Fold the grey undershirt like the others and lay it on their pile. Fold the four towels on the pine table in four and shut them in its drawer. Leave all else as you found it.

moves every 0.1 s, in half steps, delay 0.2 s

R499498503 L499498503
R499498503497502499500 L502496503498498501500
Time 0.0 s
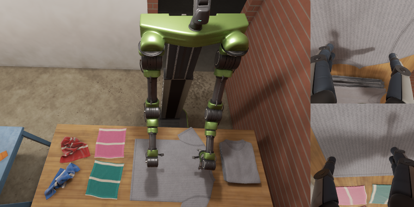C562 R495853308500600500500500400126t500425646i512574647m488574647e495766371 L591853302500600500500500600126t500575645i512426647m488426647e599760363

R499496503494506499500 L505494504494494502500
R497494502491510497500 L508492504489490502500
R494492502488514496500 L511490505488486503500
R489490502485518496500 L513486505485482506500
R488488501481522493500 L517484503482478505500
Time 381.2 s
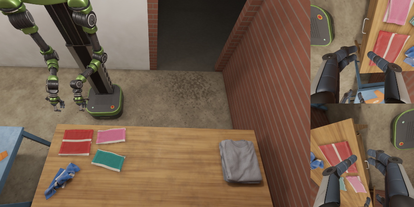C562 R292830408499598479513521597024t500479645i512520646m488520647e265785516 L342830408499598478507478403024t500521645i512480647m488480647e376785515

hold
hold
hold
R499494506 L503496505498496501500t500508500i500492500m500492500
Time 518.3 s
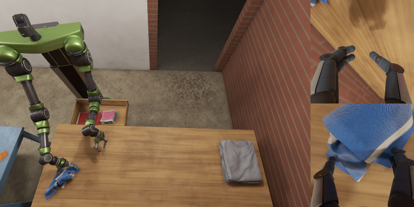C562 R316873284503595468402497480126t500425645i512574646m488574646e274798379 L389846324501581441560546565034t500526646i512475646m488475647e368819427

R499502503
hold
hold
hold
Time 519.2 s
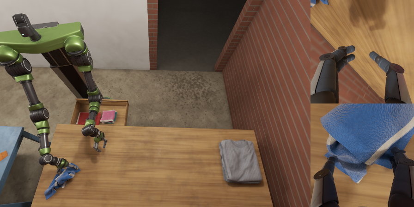C562 R316874283503595468402497480126t500425645i512574646m488574646e274798379 L389846324501581441560546565034t500526646i512475646m488475647e368819427

R499502503
hold
Rt500501500
R499502503m500500501
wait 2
Rt500501501
R498502501500502500500
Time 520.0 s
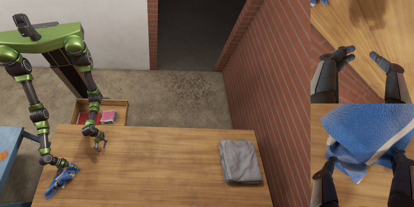C562 R316874283503595468402497480126t500425645i512574646m488575647e274797378 L389846324501581441560546565034t500526646i512475646m488475647e368819427

R498504501m500498500
R499504503499502498500
R499504506501500497500
R500504507501500497500t500502501
R500504507m500497501
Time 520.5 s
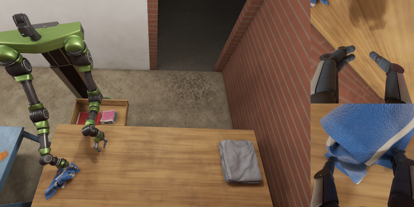C562 R316874283504594467402497481126t500424645i512574646m488575646e274797378 L389846324501581441560546565034t500526646i512475646m488475647e368819427

R503504512
R507504514m500496502
R511506519t500501500
R516506523502498499500m500495502
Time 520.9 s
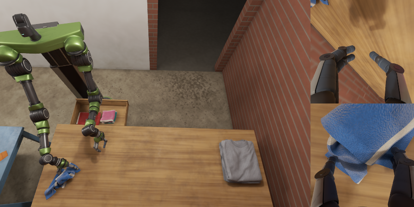C562 R317874284505594467402498481126t500425646i512574646m488576646e274798379 L389846324501581441560546565034t500526646i512475646m488475647e368819427

R519508528
R521510531
R524510535t500499500m500493503
R526512538
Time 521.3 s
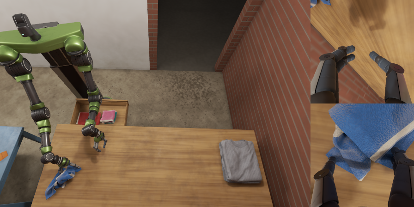C562 R319874286505594468402498480126t500426646i512574646m488577645e274800381 L389846324501581441560546565034t500526646i512475646m488475647e368819427

R525512536503498501500m500491503
R521514531t500500499m500491504
R513514523m500490504
Rm500490504
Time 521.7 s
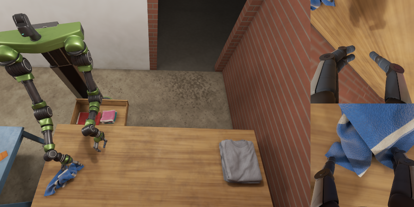C562 R323874291505595468402498479126t500425646i512574646m488577645e275804386 L388846324501581441560546565034t500526646i512475646m488475647e368819427

Rm500488504
hold
Rt500500501m500487505
Rt500500501m500487505
R501512509m500487505
R501512509m500486505
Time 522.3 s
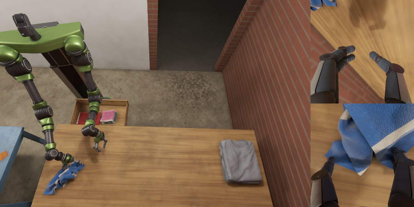C562 R324874292504595468402497479126t500425645i512574646m488577645e276805387 L389846324501581441560546565034t500526646i512475646m488475647e368819427

R502510511
R506510513m500486505
R512510518
R517510522502498499500
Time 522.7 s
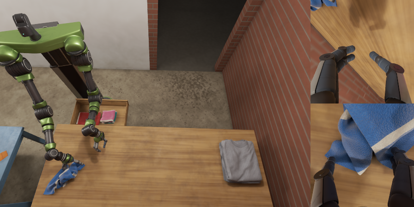C562 R324874293504595468402498479126t500425645i512574646m488575646e276805387 L389846324501581441560546565034t500526646i512475646m488475647e368819427

R522510526m500487504
R527510530502496499500m500487504
R531510532503496498500
R535512537503494498500
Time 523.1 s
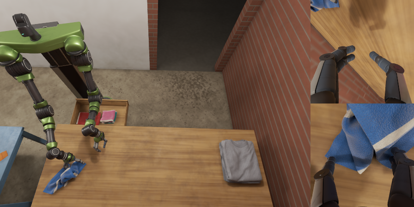C562 R327874295504595468402497478126t500425646i512574646m488573647e277806388 L389846324501581441560546565034t500526646i512475646m488475647e368819427

R538512542503494498500
R539512546503494498500m500490503
R539514551503494498500
R538514552503494498500
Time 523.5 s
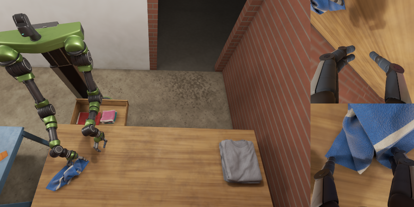C562 R333874300505595469403497475126t500425646i512574646m488572647e278807391 L389846324501581441560546565034t500526646i512475646m488475647e368819427

R536514553503494498500
R534516554503492498500m500490504
R533516555503492498500
R532518558503490498500m500490504
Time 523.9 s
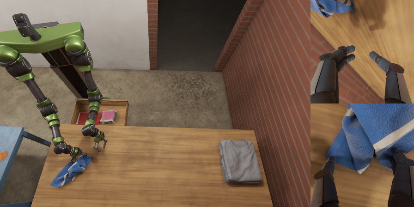C562 R339874307506595469404497472126t500425646i512574646m488573647e280810396 L389846324501581441560546565034t500526646i512475646m488475647e368819427

R530518559503488498500
R530518562503486498500
R528518563503486498500m500486504
R525520565503486498500
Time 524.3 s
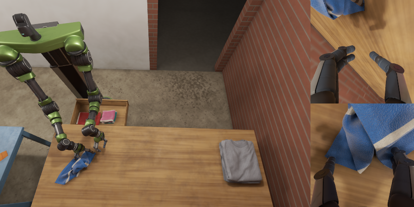C562 R345874315509595470406498466126t500425646i512574646m488576646e280813400 L389846324501581441560546565034t500526646i512475646m488475647e368819427

R520520566503486498500m500485505
R514520568503486498500m500485505
R507520568504484499500m500484505
R503522568504484499500
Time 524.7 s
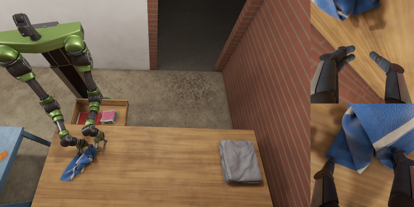C562 R349874324511595470409498459126t500424645i512574646m488576645e280816406 L389846324501581441560546565034t500526646i512475646m488475647e368819427

R496522568504482499500m500483505
R492524571504482499500m500484505
R489524570504480499500
R487526569504480499500t500502501m500484506
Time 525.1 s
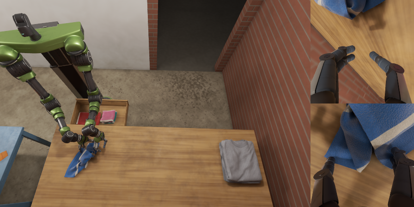C562 R350874334514595471413498450126t500424645i512574646m488575646e278819412 L389846324501581441560547565034t500526646i512475646m488475647e368819427

R484526569504480499500
R482526570504482499500t500503501
R479528569504484499500
R477528569504486499500t500504501m500482506
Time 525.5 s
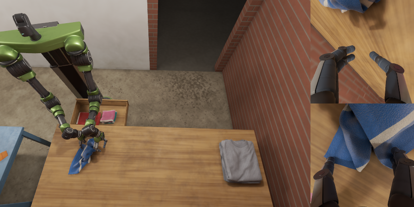C562 R349874344517595472420497440126t500423645i512574646m488576646e275822418 L389846324501581441560547565034t500526646i512475646m488475647e368819427

R473528567506486501500
R469528565507488500500m500481506
R467528561507488500500t500503502
R465528555506490501500t500503502m500480506
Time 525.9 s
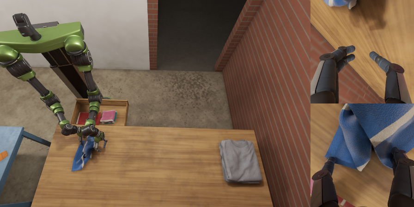C562 R346874353520594474425497434126t500424645i512574646m488576646e271825424 L389846324501581441560547565034t500526646i512475646m488475647e368819426

R465528552506492501500
R467528547506494501500t500504502
R468528541507494500500m500481506
R470526537507494500500
